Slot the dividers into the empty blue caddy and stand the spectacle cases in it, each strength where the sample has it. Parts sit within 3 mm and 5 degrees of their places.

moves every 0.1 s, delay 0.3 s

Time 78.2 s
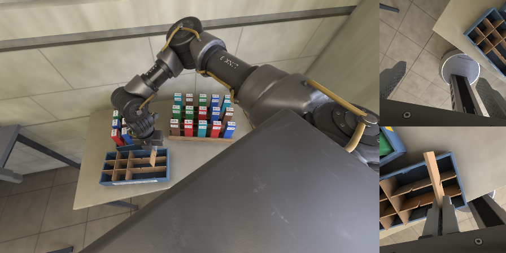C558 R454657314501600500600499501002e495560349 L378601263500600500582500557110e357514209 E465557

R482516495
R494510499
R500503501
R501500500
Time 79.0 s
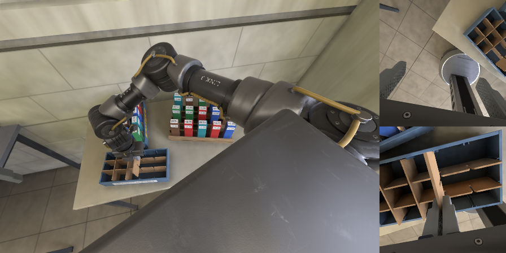C558 R439666309500600500600500507002e483567338 L378601263500600500582500557110e357514209 E465557

R500519500
R501519500
R501521500
R500524500
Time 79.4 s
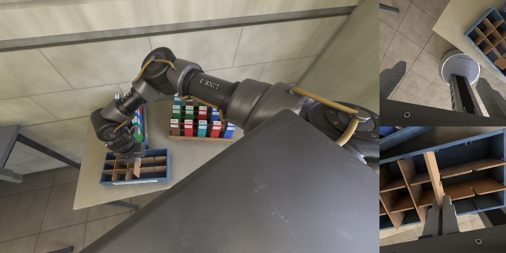C558 R439673309500600501600500507002e483571336 L378601263500600500582500557110e357514209 E465557

R500531500
R500534500
R500530500
R500522500
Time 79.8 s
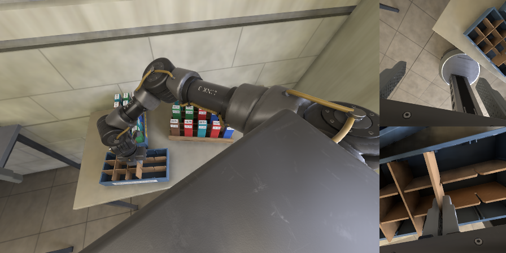C558 R438681310500600501600500507002e482577334 L378601264500600500582500557110e357514209 E465557

R501512500
hold
hold
hold
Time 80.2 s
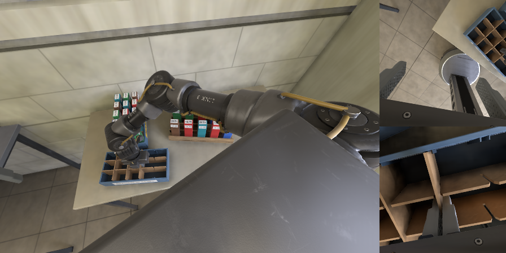C558 R438690310500600500600500507002e482583331 L378601263500600500582500557110e357514209 E465557

R500502500500500500520
hold
hold
hold
hold
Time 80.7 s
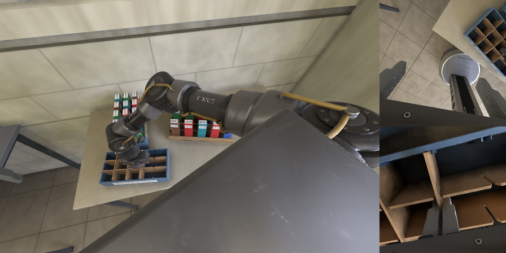C558 R439690310500600500600500507012e482583331 L378601264500600500582500557110e357514209 E465557

hold
R501493500
R501482500
R501472501
R503464501
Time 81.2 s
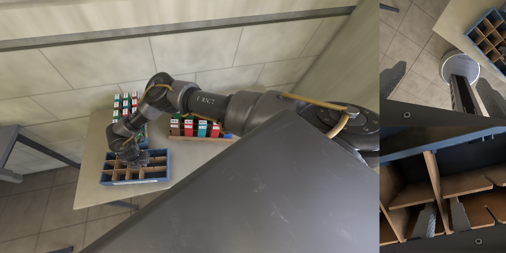C558 R439690309500600501600500507022e482583331 L378601263500600500582500557110e357514209 E465557

R514464504500501499500
R532468509500502499500
R549475514500505500500
R558480516500509500500
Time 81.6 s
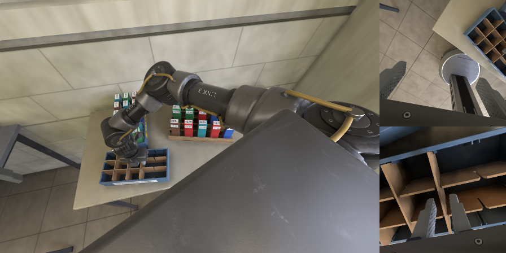C558 R440678310500600501600500507022e484573337 L378601263500600500582500557110e357514209 E465557

R562484517499512500500
R563486518499515500500
R563489517500516499500
R563490516500516499500e553490524
